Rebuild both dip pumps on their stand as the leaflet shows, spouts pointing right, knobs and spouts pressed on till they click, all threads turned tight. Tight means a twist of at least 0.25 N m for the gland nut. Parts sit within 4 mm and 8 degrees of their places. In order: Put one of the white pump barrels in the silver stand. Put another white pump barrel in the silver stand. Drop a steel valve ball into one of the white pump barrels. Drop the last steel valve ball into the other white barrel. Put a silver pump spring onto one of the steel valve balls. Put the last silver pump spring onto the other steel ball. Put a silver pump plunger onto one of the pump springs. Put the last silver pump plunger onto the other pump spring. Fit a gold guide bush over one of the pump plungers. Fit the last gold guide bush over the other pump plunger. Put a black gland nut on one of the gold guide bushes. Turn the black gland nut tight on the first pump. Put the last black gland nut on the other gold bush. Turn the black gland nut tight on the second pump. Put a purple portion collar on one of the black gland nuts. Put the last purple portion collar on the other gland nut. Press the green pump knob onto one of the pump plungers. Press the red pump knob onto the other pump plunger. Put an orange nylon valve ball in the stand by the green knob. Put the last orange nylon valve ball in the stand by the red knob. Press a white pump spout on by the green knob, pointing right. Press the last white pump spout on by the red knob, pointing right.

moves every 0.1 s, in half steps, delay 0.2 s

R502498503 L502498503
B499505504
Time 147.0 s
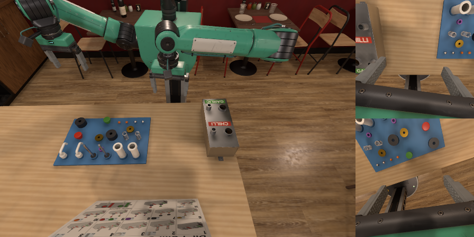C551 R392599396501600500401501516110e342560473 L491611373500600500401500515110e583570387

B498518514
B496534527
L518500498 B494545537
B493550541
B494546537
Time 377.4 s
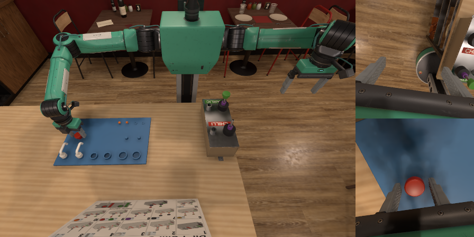C551 R368683369500600500600500490051e357607459 L616611373500600500400500501110e669591441

hold
R501494502
R502480503
R508462502
R536448501
R568442500
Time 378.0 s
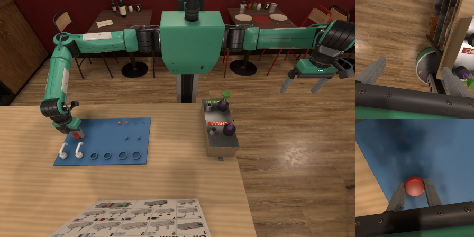C551 R369681369500600500600500490036e357607460 L616611372500600500400500501110e669591441

R593444498
R604450496
R607454497e513472461
R608456499
R608458499
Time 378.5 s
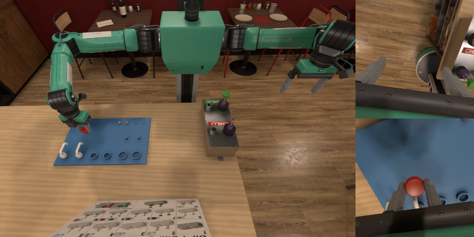C551 R389668368499600500600501490036e359602454 L616611373500600500400500501110e669591441

R608462499
R608462499
R609462498e533466437
R609464498e536462437
R609464498e541460437
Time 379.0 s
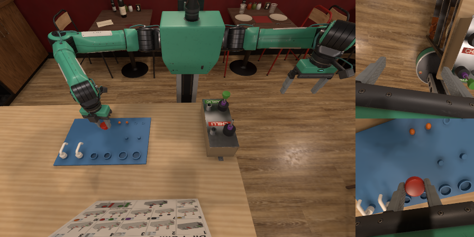C551 R417657367500600500599500490036e365595441 L616611373500600500400500501110e669591441

R609464498
R609464498
R609466498
R609466498
R609468498e568464436
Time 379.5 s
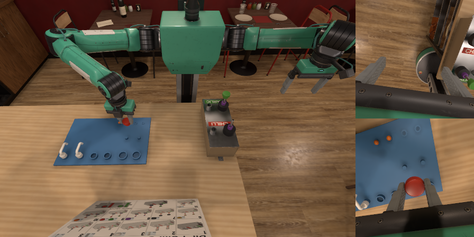C551 R446648365500600500599500490036e377586424 L616611373500600500400500501110e669591441

R609468498e575462439
R609468498e579466441
R609468498e583470444
R609468498
R608470499
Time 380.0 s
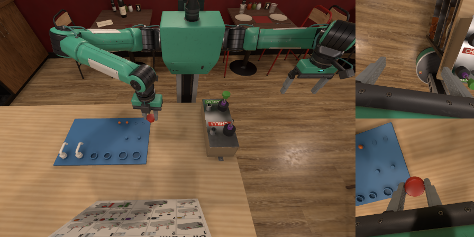C551 R475640364500600500599500490036e397576408 L616611373500600500400500501110e669591441

R609470498
R609472498
R609472498
R608474499e602480471
R608474499
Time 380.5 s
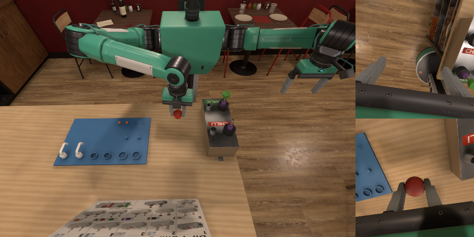C551 R504633362500600500599500490036e421571397 L617611373500600500400500501110e669591441

R609474498
R610476499
R609480498
R605482498
R598486498
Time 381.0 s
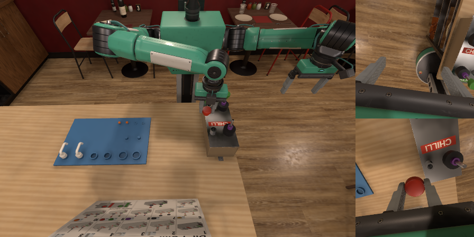C551 R533626361500600501599500490036e449568392 L617611373500600500400500501110e669591441

R582492498
R564498500
R543506501
R524510501
R510508501
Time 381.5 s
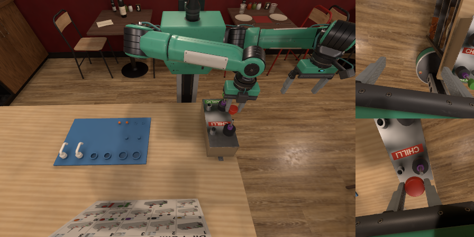C551 R555625360500600500600500490036e469569393 L617611373500600500400500501110e669591441

hold
hold
hold
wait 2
R493498504
hold
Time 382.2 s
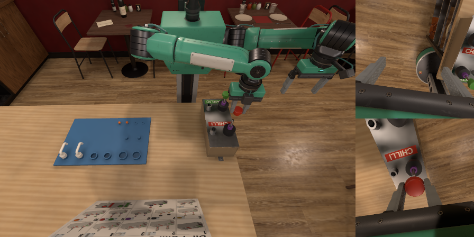C551 R558626360500600500600500490036e471570392 L617611373500600500400500501110e669591441

hold
hold
hold
R496510500
R493524497
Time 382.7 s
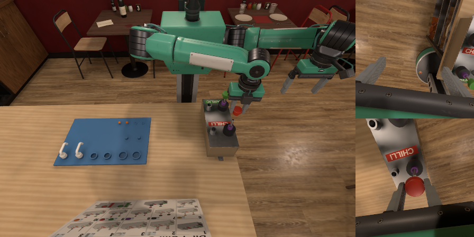C551 R557626360500600500599500490036e470570392 L617611373500600500400500501110e669591441

R492538495
R495542496
R497536499
R498526504
R498522504
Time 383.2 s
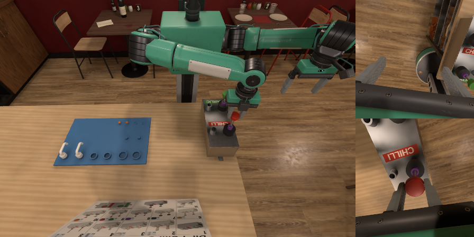C551 R557635359500600500599500490036e469574390 L616611372500600500400500501110e669591441

R498524504
R497524502
R497526502
R498528501
R498526501
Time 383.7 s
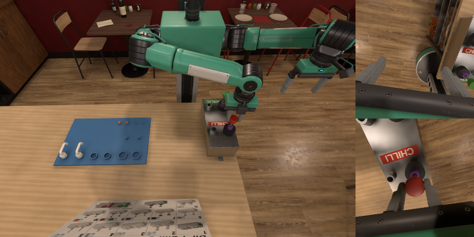C551 R556639359501600500599499490036e469576390 L616611373500600500400500501110e669591441

hold
hold
R498506501
R498484501
R497468502
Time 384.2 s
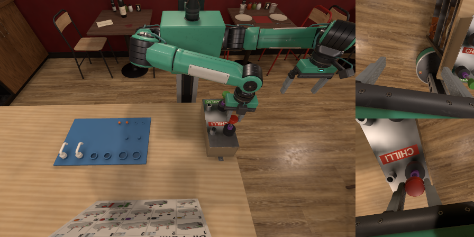C551 R557639359500600500599500490036e469576390 L616611373500600500400500501110e669591441

R496460505
R496472505
R498486504
hold
hold
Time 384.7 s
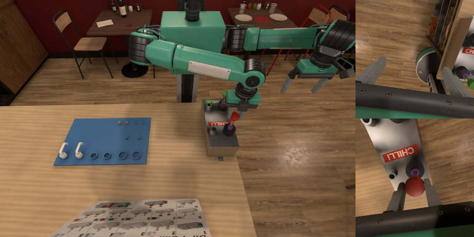C551 R557634359500600500600500490036e469574391 L617611373500600500400500501110e669591441

R498512504
R498528504500500500514
R497528502500500500500
hold
hold
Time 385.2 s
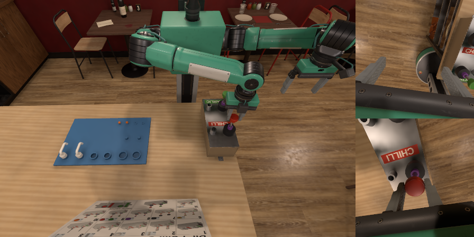C551 R557638359500600500600500490050e469576390 L616611373500600500400500501110e669591441

R498496504
R498482504
R493466504
R470452509
R443450514e449466509
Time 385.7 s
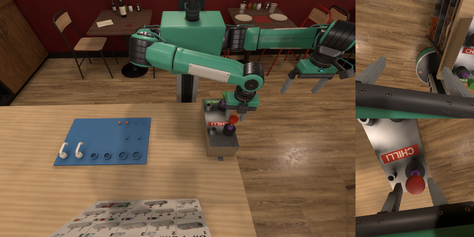C551 R556635359500600500599500490050e469574390 L617611373500600500400500501110e669591441

R414466521
R397488524
R389506527
R391512526501500502480
R393518525
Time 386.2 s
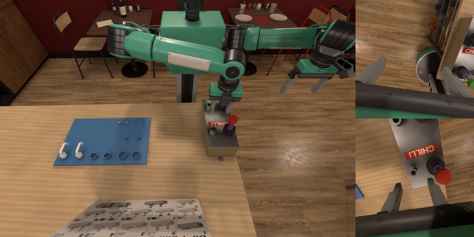C551 R535629364500600500599500490050e447568392 L616611373500600500400500501110e669591441

R393520525
R391524526
R391526526
R391528526500500500500e403516533
R394528526e406516538
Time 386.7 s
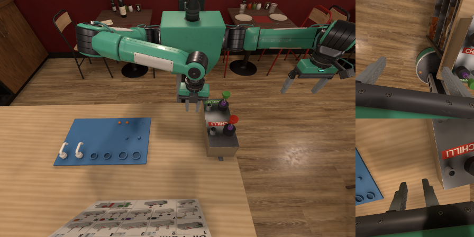C551 R508635370500600500600500490030e420570398 L616611373499600500400499501110e669591441

R394530526e409520543
R396532525
R396534525
R397534524
R397534524
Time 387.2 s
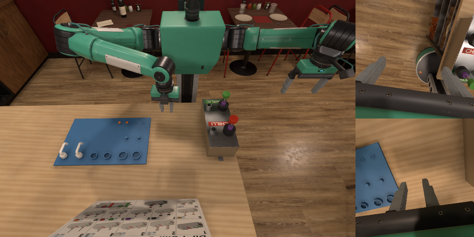C551 R480644377500600500600500490030e395576410 L617611373499600500400499501110e669591442

R397534524
R397536524e426538570
R397538524e430536577
R400540525e436540578
R400542525e441548579
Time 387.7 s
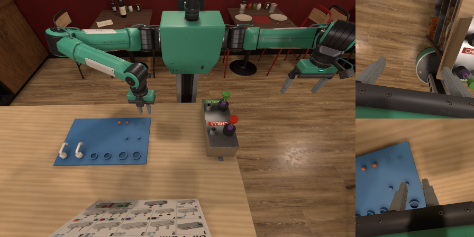C551 R454653383500600500600500490030e374587429 L616611373500600500400500501110e669591441

R400544525e448548582
R402544524e455548583
R409544521e463544577
R418544520e471538570
R432542516
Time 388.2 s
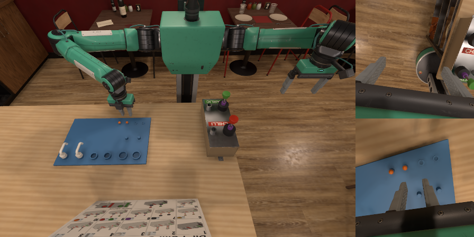C551 R428665389500600500600500490030e360599451 L616611373500600500400500501110e669591441

R449536513
R468528509
R482522504
R492512503
hold
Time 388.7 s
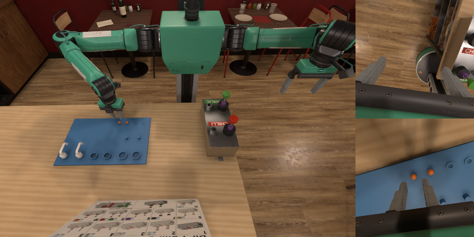C551 R416674392500600500600500490030e357605461 L616611373500600500400500501110e669591441

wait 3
R501498502
R503498501
R504498500
hold
hold
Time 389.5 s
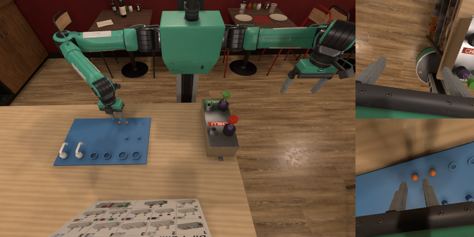C551 R417675391500600500600500490030e357605461 L616611373500600500400500501110e669591441

hold
R499516503
R499532503
R499542503
R500540500
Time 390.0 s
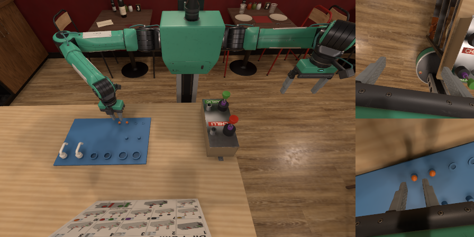C551 R417678391500600500600500490030e357606460 L616611373500600500400500501110e669591441

R501528502
R501512502
R499502503
hold
R499498503500500500470
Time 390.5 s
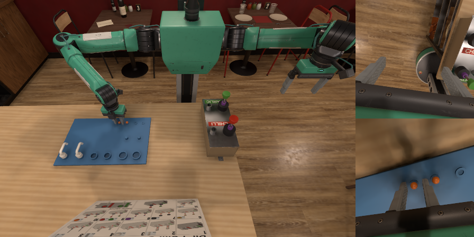C551 R417685391500600500600500490030e357607459 L616611373500600500400500501110e669591441

R501498502
hold
hold
R499496503
R501480502
R507462503500498500500
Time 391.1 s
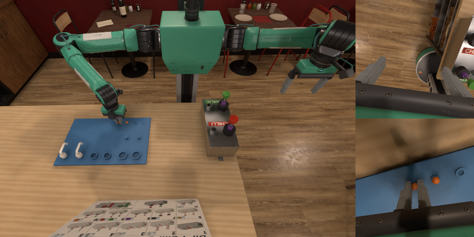C551 R417685391500600500600500490012e357607459 L616611373500600500400500501110e669591441

R535446504500490500500
R567440505500480500500e513468457
R592442504500476500500e525456430
R603448506500474500500e535456417
R609456508500474500500e541456411
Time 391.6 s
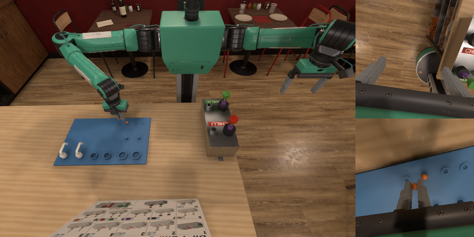C551 R426673392500600500600500500011e360601452 L616611373500600500400500501110e669591441

R609458508500474500500e550454407
R610462509502474499500e559454406
R611464508501474497500e568456408
R611464508499474498500e576456410
R611464508499474498500e582458413
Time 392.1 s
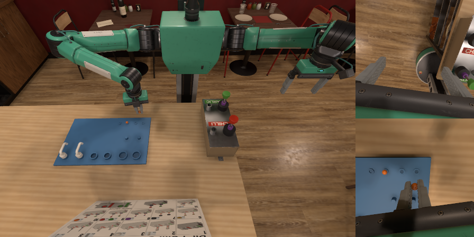C551 R454663393499600500597501523011e374589428 L616611373500600500400500501110e669591441

R610468506502476499500e589464416
R612470505502476499500e597468421
R613472507499474498500e599470428
R613472507499474498500e603474435
R611472508499474498500e606478443
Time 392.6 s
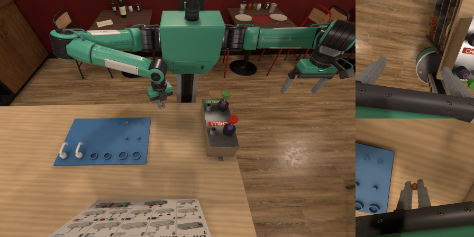C551 R484654394499600500590501544011e398579407 L616611372500600500400500501110e669591441

R611476508499474498500e607482449
R613478507501474497500e612486456
R613480507502474499500
R607484509500476500500
R600490508499478498500
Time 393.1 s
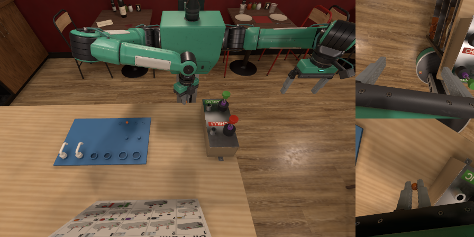C551 R514648395500600500577500564011e427573394 L617611373500600500400500501110e669591441

R584498506499482498500
R567504505499484498500
R543510504499488498500
R523514502499492498500
R507510500
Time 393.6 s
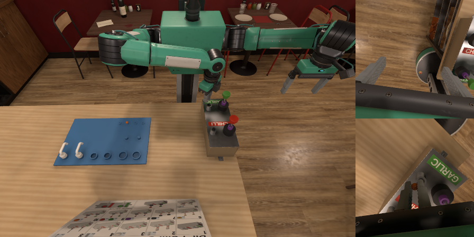C551 R537647396499600500564500577011e447575389 L617611373500600500400500501110e669591441

hold
hold
R498498504
hold
hold
R497498502
